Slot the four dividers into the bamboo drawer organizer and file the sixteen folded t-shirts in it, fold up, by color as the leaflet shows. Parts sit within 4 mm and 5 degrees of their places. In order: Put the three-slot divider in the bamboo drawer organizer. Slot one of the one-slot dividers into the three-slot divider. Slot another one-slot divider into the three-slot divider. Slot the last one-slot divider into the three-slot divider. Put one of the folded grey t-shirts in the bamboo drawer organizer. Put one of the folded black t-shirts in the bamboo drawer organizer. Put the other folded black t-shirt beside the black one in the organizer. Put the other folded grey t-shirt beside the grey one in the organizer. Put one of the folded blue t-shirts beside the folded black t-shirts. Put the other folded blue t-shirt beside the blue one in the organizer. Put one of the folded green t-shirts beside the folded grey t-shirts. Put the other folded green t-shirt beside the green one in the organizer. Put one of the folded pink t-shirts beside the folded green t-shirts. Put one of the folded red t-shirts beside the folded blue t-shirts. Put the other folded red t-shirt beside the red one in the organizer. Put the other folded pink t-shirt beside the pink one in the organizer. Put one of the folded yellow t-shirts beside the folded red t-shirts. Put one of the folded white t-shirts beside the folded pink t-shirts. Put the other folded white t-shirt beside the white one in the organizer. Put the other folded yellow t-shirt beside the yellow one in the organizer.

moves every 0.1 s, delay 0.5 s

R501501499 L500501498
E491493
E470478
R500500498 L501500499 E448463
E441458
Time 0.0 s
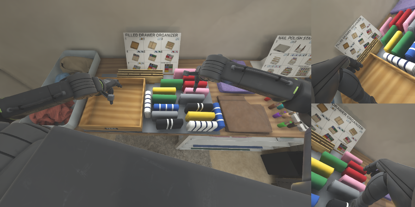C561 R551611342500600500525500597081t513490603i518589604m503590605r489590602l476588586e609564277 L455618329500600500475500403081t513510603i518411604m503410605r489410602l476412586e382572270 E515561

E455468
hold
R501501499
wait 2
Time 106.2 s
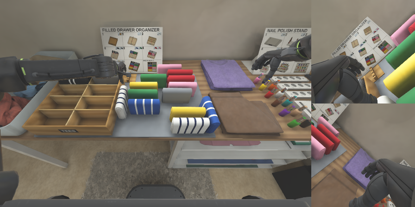C550 R607572348500600500500500600063t512501605i518577606m504577606r490577602l477578590e629540254 L464595374499596528498528404063t513499605i518424605m503423605r490422602l477422591e402541295 E500550

L563501489
L563501489
L563500489501500499500e555503509
L562501489e557505506
L558505490e555508503
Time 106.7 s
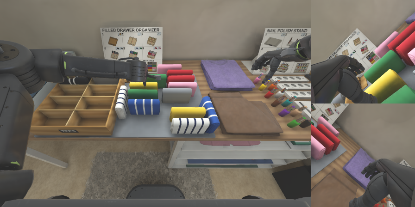C550 R607572348500600500500500600063t512501605i518577606m504577606r490577602l477578590e629540254 L492595371500596529499529404063t513499605i518424605m503423605r490422602l477422591e422540306 E500550

L552510491e549517501
L535516493502501500500e531522500
L518519496e515525500
L504515498e505520501
L499508499500500499500
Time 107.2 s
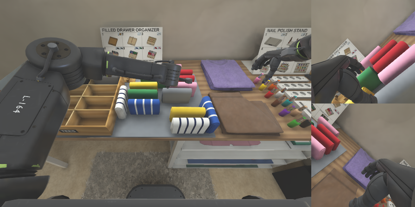C550 R607572348500600500500500600063t512501605i518577606m504577606r490577602l477578590e628540254 L520595366500595530499530405063t513499605i518424605m503423605r490422602l477422591e446541311 E500550

hold
hold
hold
hold
hold
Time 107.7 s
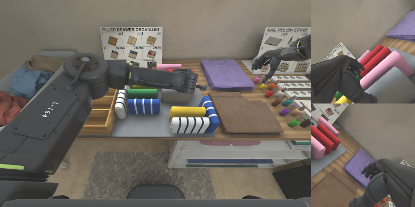C550 R607572348500600500500500600063t512501605i518577606m504577606r490577602l477578590e628540254 L532601364500595531498531405063t513499605i518424605m503423605r490422602l477422591e459550311 E500550

L498501499
L497501499
hold
hold
hold
L499505499i500503500m500502500r500501500l500502501
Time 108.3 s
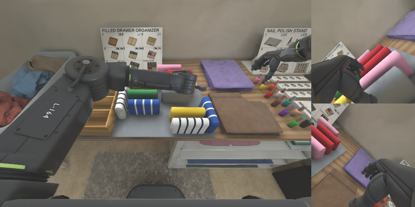C550 R607572348500600500500500600063t512501605i518577606m504577606r490577602l477578590e628540254 L532602364501595531498531405063t513499605i518424605m503423605r490422602l477422591e459551312 E500550

L499511500t500496500i500506500m500505500r500505500l500505501
L499520500
L499525500i500506500m500505500r500505500l500505500e501522499
L499524499t500497500i500505500m500505500r500505500l500505500e501522499
L498519499t500496500i500505500m500505500r500505500l500505500
L498511499i500505500m500505500r500505500l499505500
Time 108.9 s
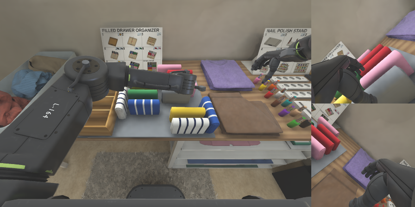C550 R607572348500600500500500600063t512501605i518577606m504577606r490577602l477578590e628540254 L532602365501595531498531405062t513499605i518424605m503423605r490422602l477422591e458552312 E500550

L499505499t500496500i500505500m500505500r500505500l499505500
Lt500496500i500505500m500505500r500505500l500505500
Lt500496500i500505500m500505500r500505500l500505500
Lt500495500i500499500m500505500r500505500l500505500
Lt500495500m500505500r500505500l500505500
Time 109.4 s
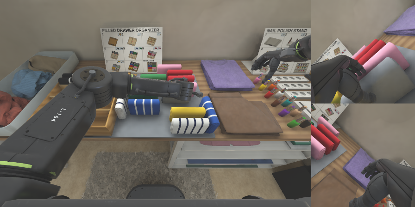C550 R607572348500600500500500600063t512501605i518577606m504577606r490577602l477578590e628540254 L532611365501595531498531405049t513494605i518433605m503431605r490430602l477431592e459559311 E500550

Lt500495500m500501500r500505500l500505500
Lt500495499i500504499m500501499r500501500l500502500
Lt501490498i500507499m500502499r500502499
L499501499t501486498i499509499m500504499r500503499
Lt501487498i499506499r500503499
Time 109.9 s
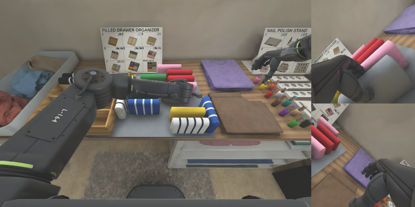C550 R607572348500600500500500600063t512501605i518577606m504577606r490577602l477578590e628540254 L532612365501595531498531405037t513488605i518438605m503438605r490438602l477439592e459560311 E500550

Lt501486498i499507499m500506499l500501500
hold
Li500507499
hold
L499500499
L499493499
L499483499
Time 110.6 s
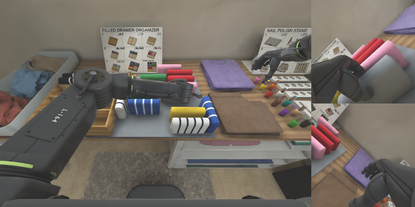C550 R607572348500600500500500600063t512501605i518577606m504577606r490577602l477578590e628540254 L532612365501595531498531405033t513486605i517440605m503440605r489439602l477443592e459560311 E500550

L499467499e500474502
L499454498e500455500
L499443498e501442497
L497440499e500439493
L488442501t499485497m501504499r500501500e494443491
L475450504e482450490
L459467507e467466492
L446483510e456483495
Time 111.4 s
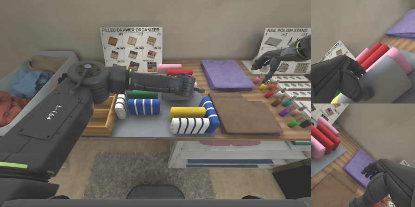C550 R607572348500600500500500600063t512501605i518577606m504577606r490577602l477578590e628540253 L532603365501595531498531405033t513486605i518440605m503440605r489440602l477443592e458552312 E500550

L439495512e449491494
L437499512
L437500511
L437500511499499501500
L437500511
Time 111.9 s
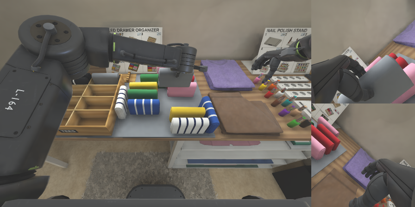C550 R607572348500600500500500600063t512501605i518577606m504577606r490577602l477578590e628540254 L525580366501595531498531405033t513486605i518440605m503440606r489440602l477443592e452529309 E500550

L437501512
L436501512
L436500512
L437500511e463504479
L437500511500499500500e467502478
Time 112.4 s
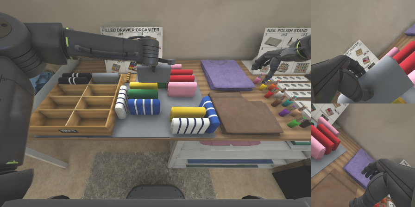C550 R607572348500600500500500600063t512501605i518577606m504577606r490577602l477578590e628540253 L498578372501595531498531405033t513486605i518440605m504440606r489440602l477443592e429528305 E500550

L437500511
L437500511499499500500
L437500511
L437500512e479505481
L440500511e483504484
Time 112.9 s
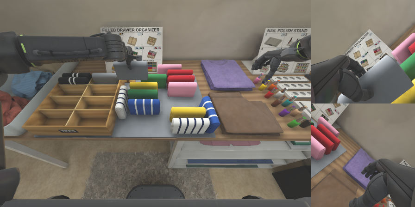C550 R607572348500600500500500600063t512501605i518577606m504577606r490577602l477578590e629540253 L470578377500595530498530405033t513486605i518440605m504440606r489440602l477443592e409532297 E500550

L445502510e487504487
L461507506
L477513503
L491511501
hold
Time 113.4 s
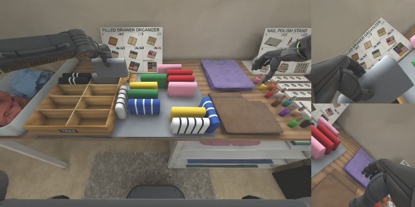C550 R607572348500600500500500600063t512501605i518577606m504577606r490577602l477578590e629540254 L442578383500596529499529404033t513486605i518440605m504440606r489440602l477443592e396535287 E500550

L499501499
hold
hold
hold
hold
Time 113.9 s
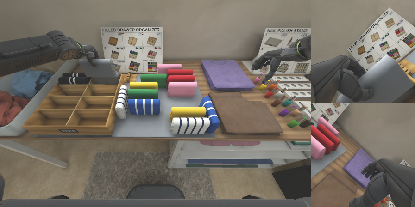C550 R607572348500600500500500600063t512501605i518577606m504577606r490577602l477578590e629540254 L426581386500596529499529404033t513486605i518440605m504440606r489440602l477443592e393538284 E500550

L501501498
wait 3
L500507499
L500516499501501499500
L500526499
L500533499501501499500
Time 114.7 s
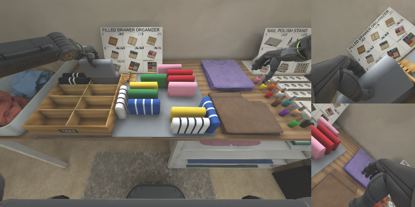C550 R607572348500600500500500600063t512501605i518577606m504577606r490577602l477578590e629540254 L426582386500596529499529404033t513486605i518440605m504440606r489440602l477443592e392538284 E500550

L500537499
L500539499e502515505
L500541498e503516506
L500541498e504517507
L500534498e503516505
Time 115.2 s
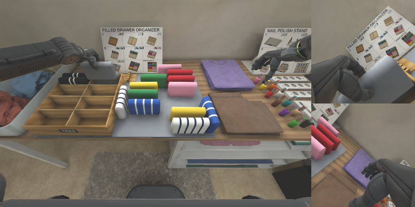C550 R607572348500600500500500600063t512501605i518577606m504577606r490577602l477578590e629540254 L426586386501596530499530404033t513486605i518440605m504440606r489440602l477443592e392540284 E500550

L500525498e503510504
L500514498
hold
hold
hold
